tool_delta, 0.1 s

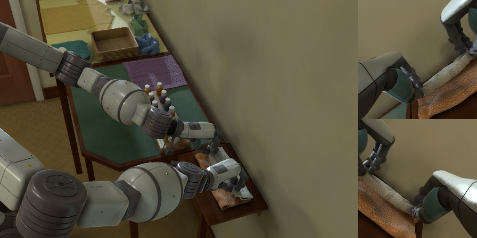R 216 1061 826, 39 91 15, 78 -42 46, 1, tips 23 42 154, 31 65 155, 5 62 154. L 153 1064 990, 39 91 14, -89 41 -20, 2, tips 22 -44 154, 30 -66 156, 5 -66 155. Base. Camera 1134, 2 68 73, 100 -3 0

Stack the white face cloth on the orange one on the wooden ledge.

R502487506511501501499t500522493i498485494m501496498 L501513507489502500498t502478493i499514494m501507496 B500500500
